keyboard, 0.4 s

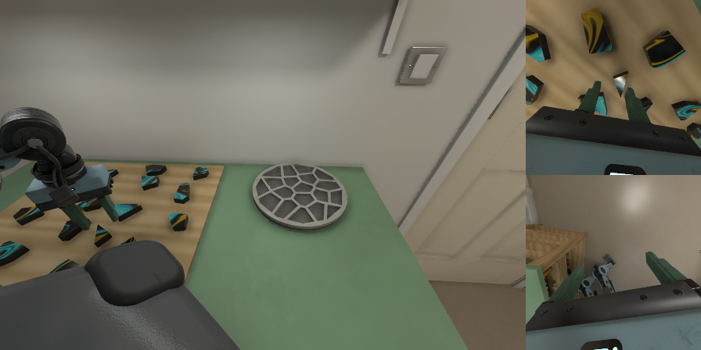R 459 280 -254, -1 100 0, 34 0 -94, 110. L -363 354 294, 1 100 -1, -90 0 -44, 44. Base. Head 40 38. Camera 422, 0 61 79, 100 0 0

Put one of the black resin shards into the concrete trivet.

L> a5 f15 s9
